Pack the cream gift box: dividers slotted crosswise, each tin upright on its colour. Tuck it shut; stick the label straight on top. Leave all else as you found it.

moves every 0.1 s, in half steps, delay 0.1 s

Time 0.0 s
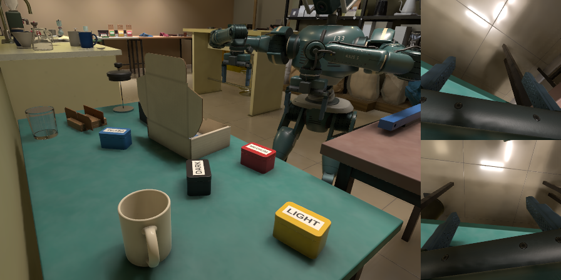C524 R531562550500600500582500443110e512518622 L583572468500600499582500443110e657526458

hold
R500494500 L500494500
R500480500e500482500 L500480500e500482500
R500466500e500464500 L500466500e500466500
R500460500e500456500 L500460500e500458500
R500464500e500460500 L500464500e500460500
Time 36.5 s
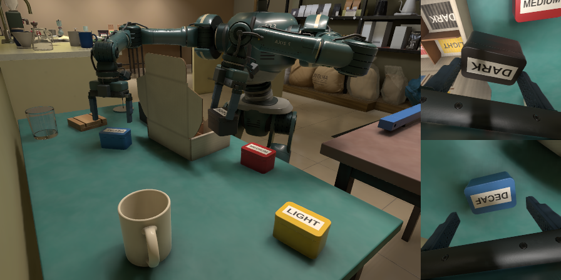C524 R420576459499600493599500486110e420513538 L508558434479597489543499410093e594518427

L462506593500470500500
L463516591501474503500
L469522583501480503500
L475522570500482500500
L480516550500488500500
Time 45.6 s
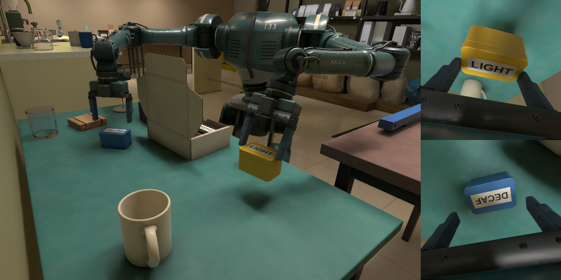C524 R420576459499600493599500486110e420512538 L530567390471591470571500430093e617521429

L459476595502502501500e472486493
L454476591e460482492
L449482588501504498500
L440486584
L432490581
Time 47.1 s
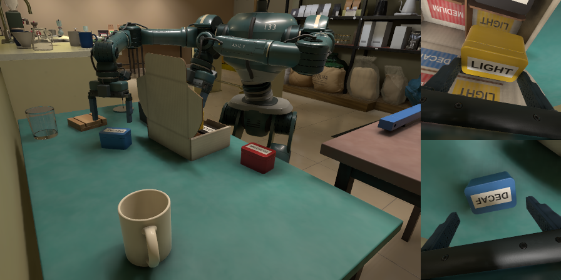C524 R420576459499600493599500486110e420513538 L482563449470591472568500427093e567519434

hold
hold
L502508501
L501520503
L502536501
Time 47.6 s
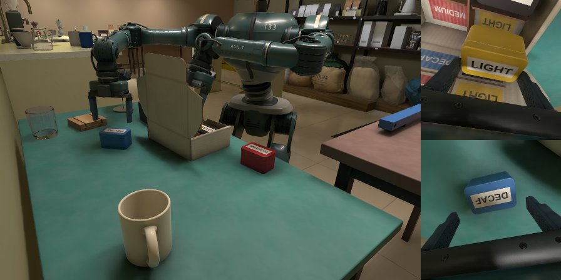C524 R420576459499600493599500486110e420513538 L481565450469591472568501427093e566520434

L502550501e501522503
L500558500e501522503
L500556500
L500544500
L502532501
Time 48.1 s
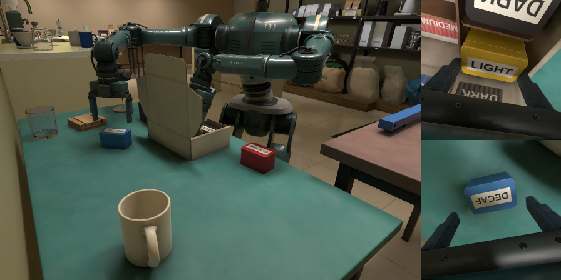C524 R420577459499600493599500486110e420513538 L481579449469591472568500427093e567526435

L502522501
L500514500
L500506500
L500502500
hold
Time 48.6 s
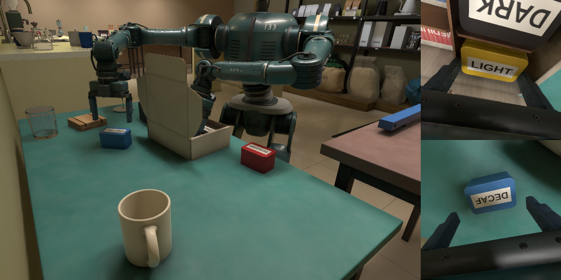C524 R420576459499600493599500486110e420513538 L481584449469591472568501427093e567529436

L500500500
R500502500 L500500500498500499510
R502510501 L500500500498500499503
R502520501 L501500498
R504534500500502500500
R504542500
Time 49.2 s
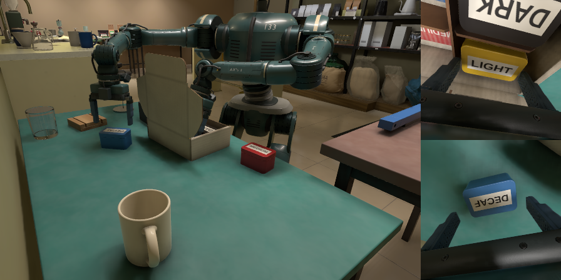C524 R420580460499600493599500486110e420514538 L481584449469591471568500427096e567529436

R502538501 L500490500
R500526500500500500494 L500474500
R500514500 L506452496503500499500
R500504500500500500494 L518438491
L548450479504498495500
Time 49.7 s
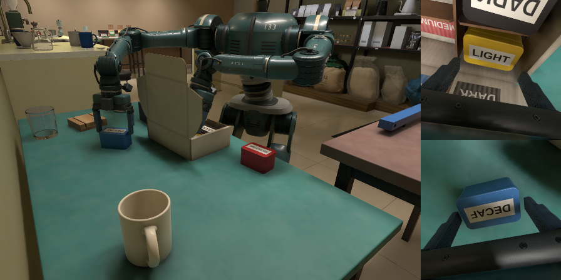C524 R421587460499600493599500485100e420517537 L483576449470591472568500427096e567526435

R500498500500500500494 L577470464506498492514e569476471
L590480457506498492500e585482472
R500498500500500500494 L593482458508498493500e588486478
L592482462509498491500
L590482461509498491500
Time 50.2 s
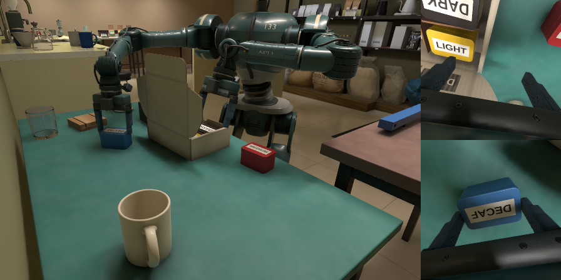C524 R421587460499600494599500485093e420517537 L505568439476594478570501428110e586521428

L583484462506500492500
L574484467505500494500
L551488478504498495500
L531494486
R500500500 L514498494
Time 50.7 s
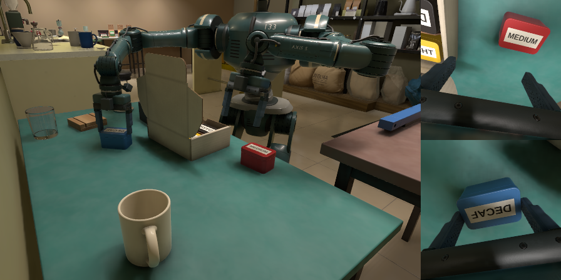C524 R421587460499600494599500485093e420517537 L524564430481597482570501429110e606519427

hold
hold
R500488500
R498474504
R493458519
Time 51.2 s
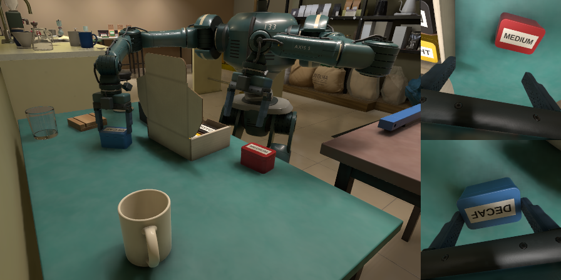C524 R421585460499600494599500485093e420516537 L525564430482597482570500429110e608518427

R485448540
R476452564
R472460582
R481464591
R492460591
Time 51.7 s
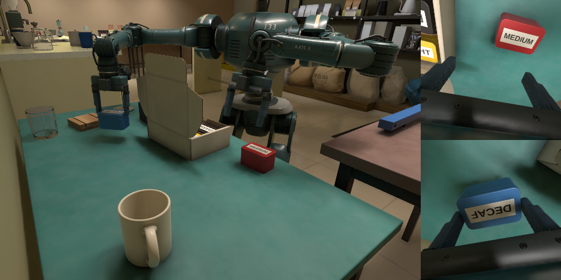C524 R416574476499600493599500485093e419513552 L525564430482597482570500429110e608518427

R509458587
R530456581
R554456564
R571458541
R577466515
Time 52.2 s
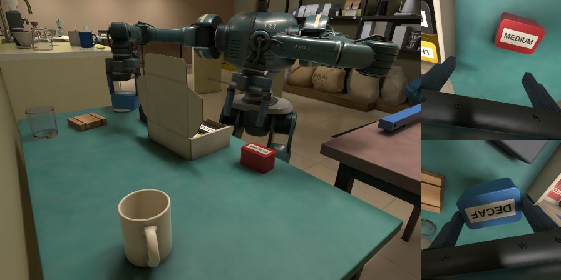C524 R424562497499600493599500485093e422512574 L525564430482597482570500429110e608518427

R573476495
R554484488
R534492490
R514496494
hold
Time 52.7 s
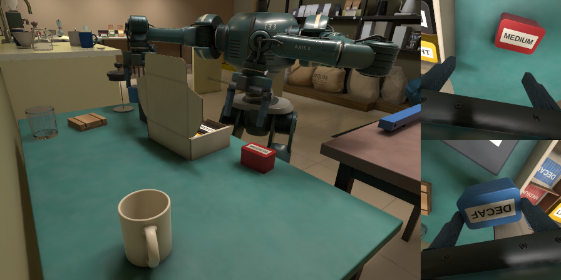C524 R438557496499600494599500485093e421511572 L525564430482597482570500429110e608518427

hold
hold
B497500496
B489500484
L501500503 B479500467
R502498505 B469500452
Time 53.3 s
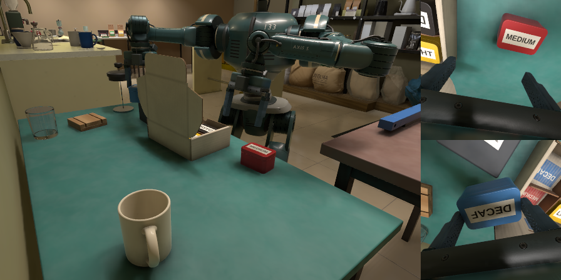C524 R438557499499600494599500483093e422511576 L523564432481597483569501428110e607518428

B461500442
B457500436
B457501435
B460501439
B466501448
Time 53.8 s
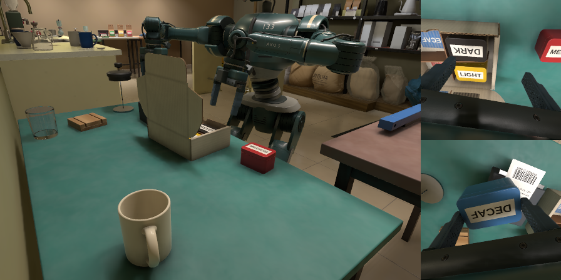C524 R442557545498600494592500462093e444511623 L510564460478597487551500414110e591518437

B475500461
B486500477
hold
hold
hold
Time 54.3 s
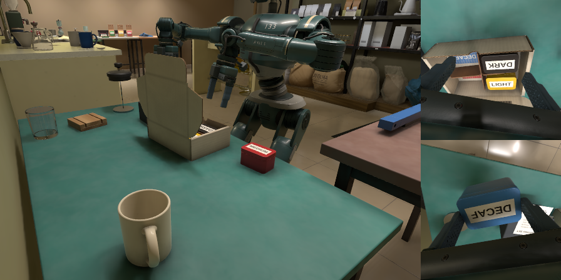C524 R449557569497600494587500451093e461511646 L506564477476597490540500408110e583518444

hold
hold
hold
R504498487500502500500 L507500490500498500500
R511498472500504500500 L517500479500494500500
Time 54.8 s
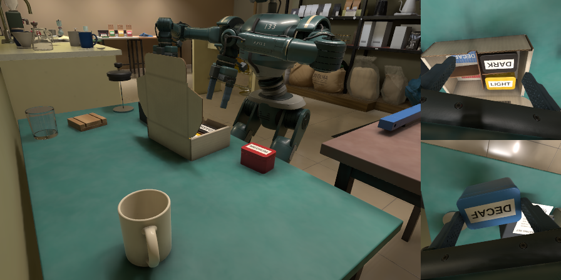C524 R449557568497600494587500451093e460511646 L506564476476597490540500408110e583518443

R520496445500506500500 L532500462500488500500
R529496421500508500500 L546500447500484500500
R533498407500512500500 L556500434500480500500
R537500400500516500500 L562500426500478500500
R539500397500518500500e470486388 L566500423500478500500
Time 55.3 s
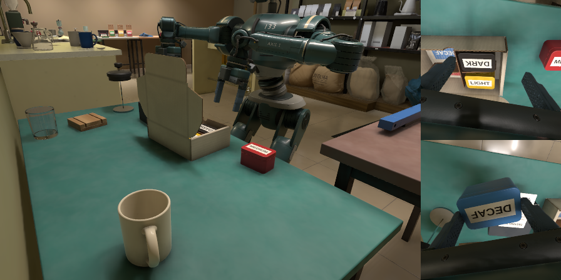C524 R455556552496600495583500444093e451510629 L516564464478597487551500414110e596519441

R540500397498518499500e480484388 L565500425501478498500
R540500397497516501500 L558500430501478498500
R542504398499514502500 L549500439498482499500
R541510400500510500500 L536500457498488499500
R541514400498508499500 L524500474500492500500e520490505
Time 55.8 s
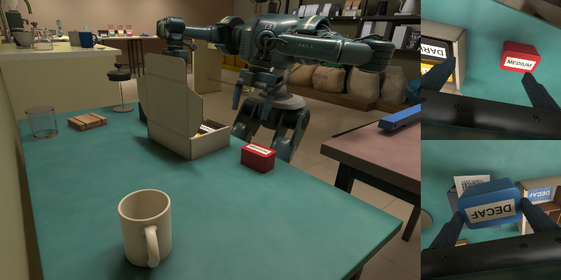C524 R466557523495600496573501432093e446507597 L533564445481597483567500426110e617518442

R540518404498506499500 L510500489500496500500
R538522403499504502500
R535524408499502502500e535508408
R532522420498502499500e535508422
R523516442e528504447
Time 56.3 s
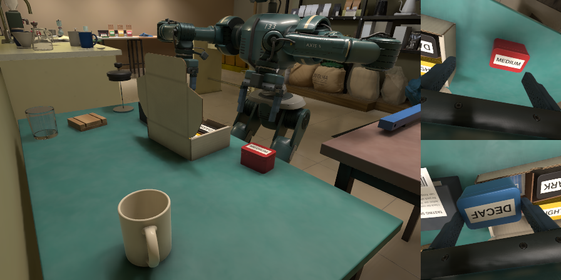C524 R477563496494600497569502428093e453509568 L536564441482597482570500429110e620517443

R512508466
R505504485
R500498496
hold
hold
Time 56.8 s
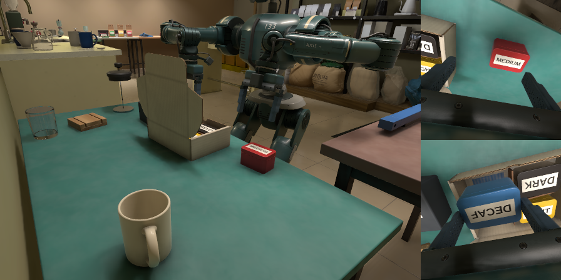C524 R480565487495600496569501428093e458510560 L536564441482597482570500429110e620517443

hold
hold
R498508499499502502500
R496520498
R498536499
R498550499
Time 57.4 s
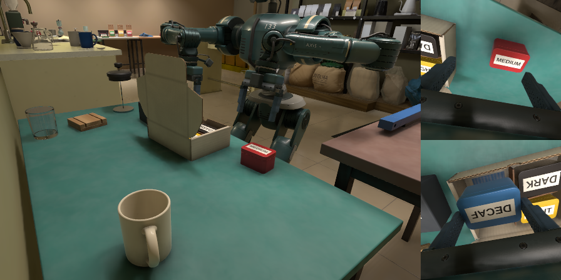C524 R480567487494600495568501427093e458511560 L536564441482597482570500429110e620517443

R500558500
R502556501
R502546501
R500532500
R500522500
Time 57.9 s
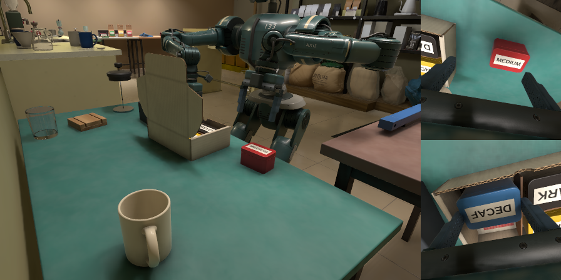C524 R480582487494600495568501427093e458519560 L536564441482597482570500429110e620517443

R500514500
hold
R499502502
hold
hold
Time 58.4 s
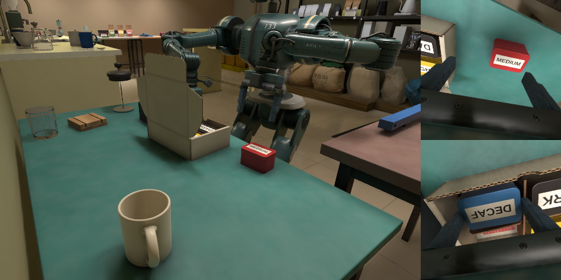C524 R480585487494600495568500427093e458521560 L536564441482597482570500429110e620517443

R500500500502500501510 L500506491
R500500500502500501504 L502512483
L505524467
R500498500 L505534453
R500488500 L505538449
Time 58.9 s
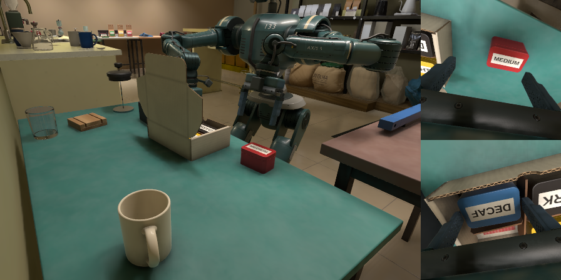C524 R480585487494600495568501427097e458521560 L536567437482597482570500429110e621518443

R500472500e498476499 L504536451
R493448501500496500500 L505526462
R485432504500490500500 L502516477
R467442509499480497500 L500506491
R450460511499470497460
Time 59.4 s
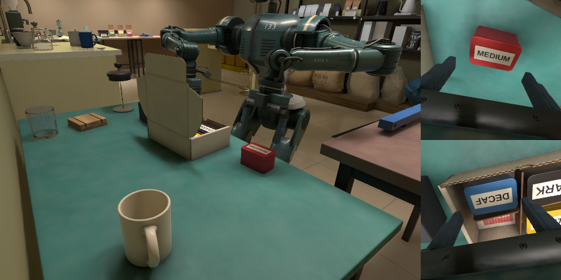C524 R478575487494600495571501429097e457514561 L537575426482597483570500429110e621520443

R442468514499466497460 L500500500
R444468515499464497460
R444468515498464499460
R444470515498464499460
R447472514498466499460
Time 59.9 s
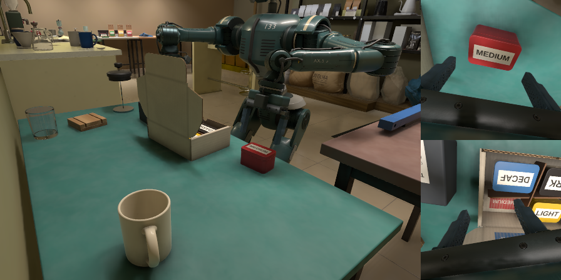C524 R463565491499600493590498455069e453511569 L537575425482597482570500429110e622520443

R449472513498466499460
R453474515498464499468
R455476514498464499500
R460478510497464501500e497488510
R464482509496464500500e497486512
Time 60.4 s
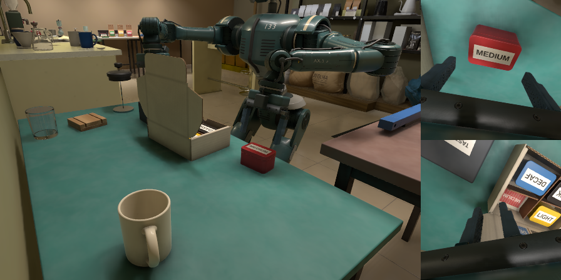C524 R449557495503600491599496488024e450509575 L537575426482597482570500429110e622520443

R467482509496464500500e497492510
R470484508496466500500
R472486507496466500500
R473486505496464500500
R475488506496464500500
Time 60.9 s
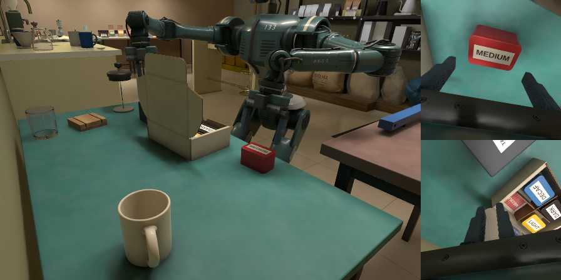C524 R441552497507599488597496522019e450508577 L537575425482597482570500429110e622521443

R478488505496466500500
R478488505496466500500
R479488503493464501500
R480488504493468501500
R483490503496472500500
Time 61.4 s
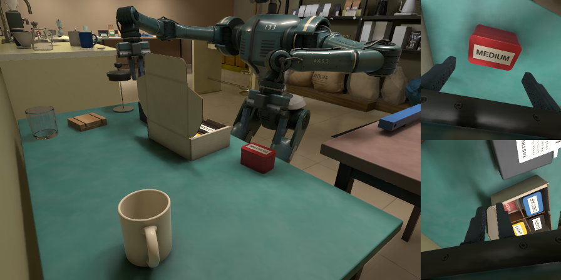C524 R434549499512598486584497554019e450507577 L537575425482597482570500429110e622521443

R487492500497480501500
R493496501497488501500
R497498501
hold
R500500500500500500500
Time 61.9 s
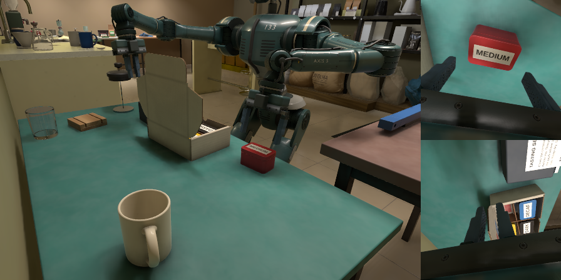C524 R431547499514598485574499567019e450507576 L537575426482597482570500429110e622521443

hold
L500502500
L500510500
L501520498
L499534497
L499544497
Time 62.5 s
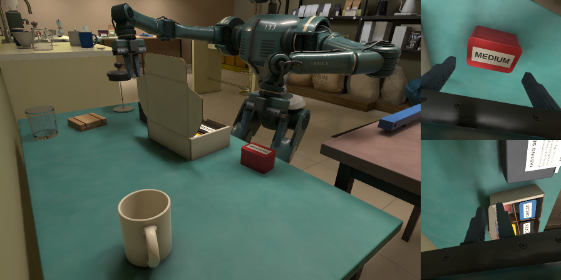C524 R431547499514598485574499567019e450507576 L537578425482597482570500429110e622522443

L501538498
L500526500e496502500
L500512500
hold
hold
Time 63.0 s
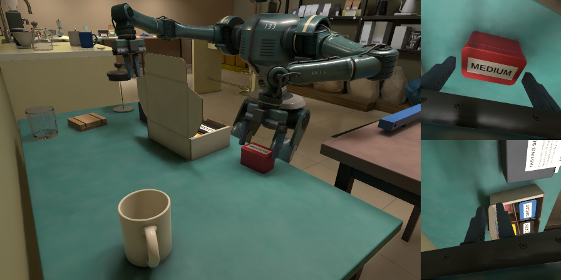C524 R431547499514598485574499567019e450507576 L537586425482597482570500429110e621523444

L500500500500500500494
hold
hold
L500500500500500500494
hold
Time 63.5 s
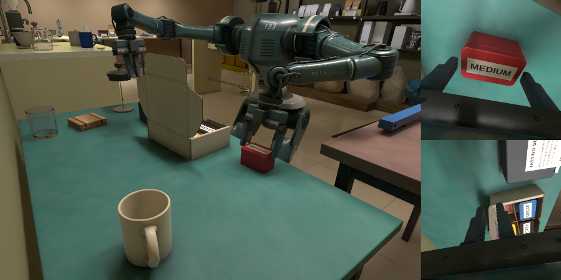C524 R431547499514598485574499567019e450507576 L537586425482597482570500429100e621523444

L500500500500500500494
hold
L500500500500500500494
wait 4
L500488500
L497474501
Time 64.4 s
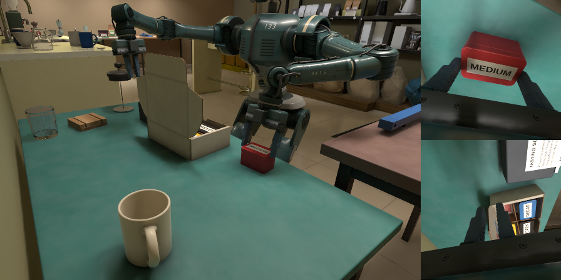C524 R431547499514598485574499567019e450507576 L537586425482597482570500429093e621523444

L486454506
L472438517
L453434528
L438436537
L432440540
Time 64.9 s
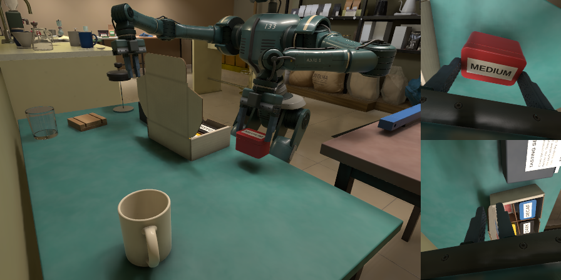C524 R431547499514598485574499567019e450507576 L531573429482597482570500429093e616521442

L431444542e427476494
L428452548500502500500
L427464551
L421480553500502500500
L417492553499502502500
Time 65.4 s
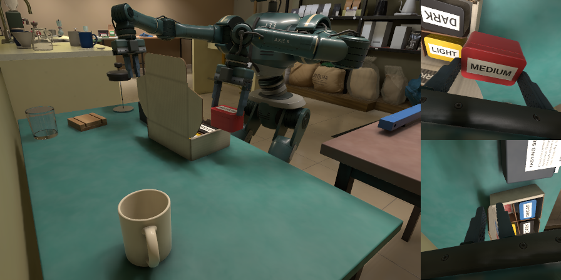C524 R431547499514598485574499567019e450507576 L511559441482597483570500428093e595516441

L414500554499502502500e410494521
L417506553e412492526
Re500500500 L415508552
L416510550499502502500
R500500500 L416514550
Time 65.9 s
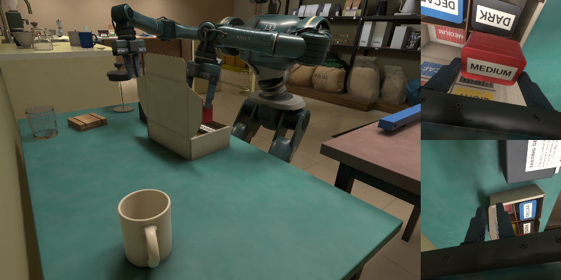C524 R431547499514598485574499567019e450507576 L488559456482597483569500427093e570514448

L418516550
L425512546
L436512540
L454508527
L473504516
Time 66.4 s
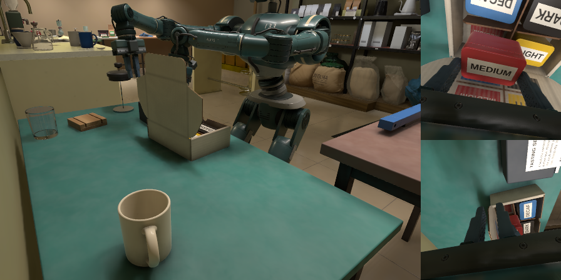C524 R431547499514598485574499567019e450507576 L466563469482597483568500427093e549516462

L488502507
hold
hold
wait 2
L501498498
hold
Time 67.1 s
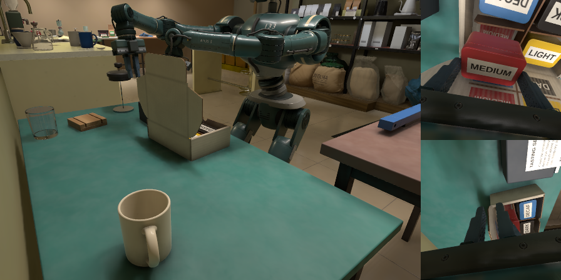C524 R431547499514598485574499567019e450507576 L463564471481597483568500427093e546516466

hold
hold
L501510494
L503524490
L503544493
L501560498
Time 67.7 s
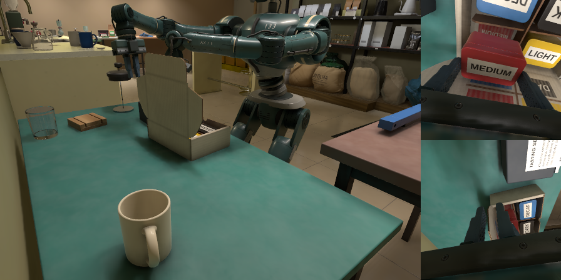C524 R431547499514598485574499567019e450507576 L463566470481597483568500427093e546518465

L499560502
L501552503
L505536504
L509526509
L508518506e504504495
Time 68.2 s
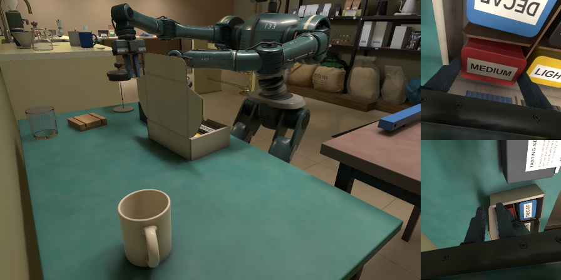C524 R431547499514598485574499567019e450507576 L463581470481597483568500427093e547526466

L505516504e504502497
Le500502500
hold
L504512502
hold
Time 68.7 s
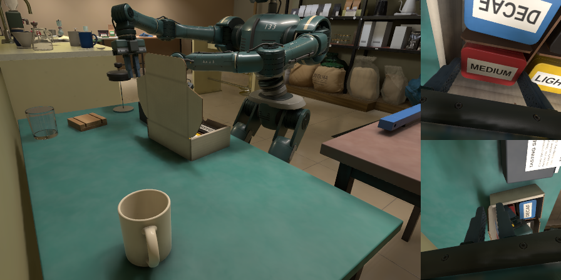C524 R431547499514598485574499567019e450507576 L464583471480596483568501427093e548526465

hold
L502508501
L500506500
L497504496
hold
L497506496
L499510497
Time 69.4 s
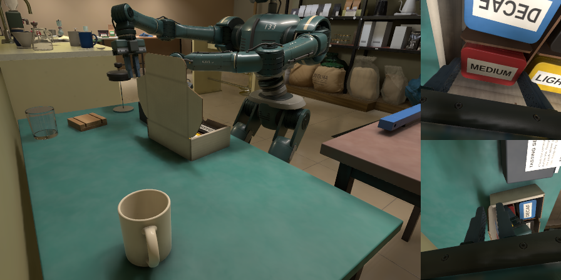C524 R431547499514598485574499567019e450507576 L464583471481597483568501427093e547526465

hold
hold
L500508500
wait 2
L500502500
L500496500
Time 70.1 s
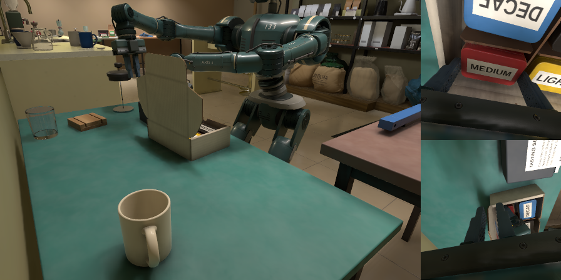C524 R431547499514598485574499567019e450507576 L463583470481597483568501427093e547526466

L499492497
L497492496
L496498498
L496506498
L498510499
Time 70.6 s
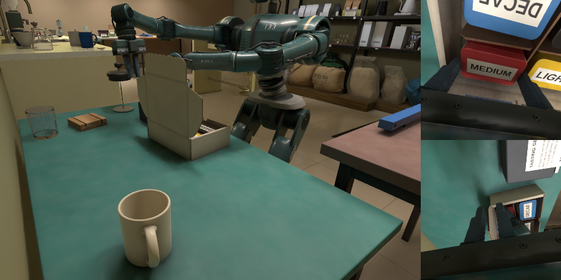C524 R431547499514598485574499567019e450507576 L463582470481597483568500427093e547525466

L500508500
L500504500
hold
hold
R503494495 L500502500500500500510
